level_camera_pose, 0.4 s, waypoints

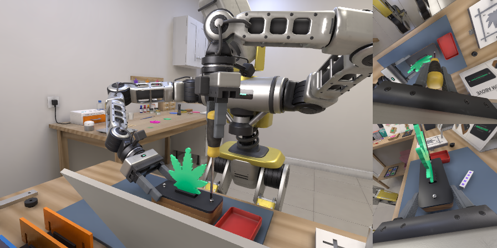R -43 270 523, 74 50 -45, -51 0 -86, 76. L 65 96 457, 1 100 -1, 28 -1 -96, 29. Base. Camera 314, 1 18 98, 100 -3 0
R489568381574550455449500414076 L516524364501600499528499404029 B500500500

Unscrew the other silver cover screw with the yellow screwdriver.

R489568381575550456449500414066 L516524365500600499438499422019
